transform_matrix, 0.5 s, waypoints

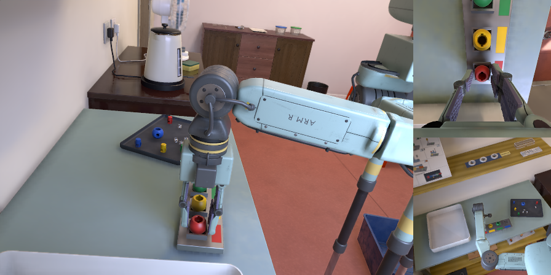R 616 376 49, 0 0 -100, -99 -14 0, 37. Camera 579 837 440, 8 -90 -44, -98 -14 11
matrix: 0.135 -0.991 -0.001 0.616 -0.991 -0.135 0.000 0.376 0.000 0.001 -1.000 0.049; gripper: 0.037

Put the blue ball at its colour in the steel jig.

matrix: 0.135 -0.991 0.000 0.617 -0.991 -0.135 0.000 0.376 0.000 0.000 -1.000 0.061; gripper: 0.040
